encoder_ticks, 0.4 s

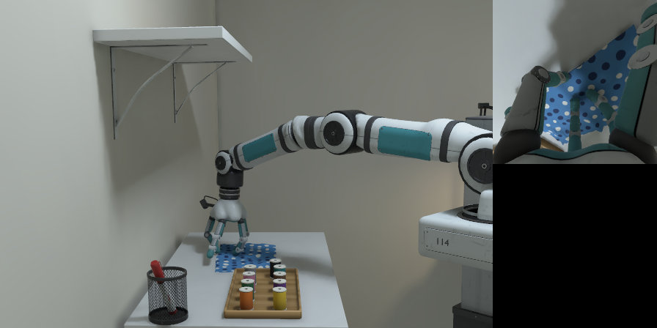R joints 86 76 33 2 68 138, 121 -757 967, 4 -4 -100, -70 71 -6, 41, tips 0 -28 146, 113 -37 129, 16 24 146, -17 23 146, -111 -36 131. Torso joints 801. Camera 1167 538 1410, -65 -75 -12, -75 66 -2
3027,2912,2429,2073,2822,3621,41,0,-28,146,113,-37,129,16,24,146,-17,23,146,-111,-36,131,801

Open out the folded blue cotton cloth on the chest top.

3023,2941,2377,2061,2859,3630,39,0,-26,145,113,-37,130,16,22,146,-16,22,146,-112,-36,129,801
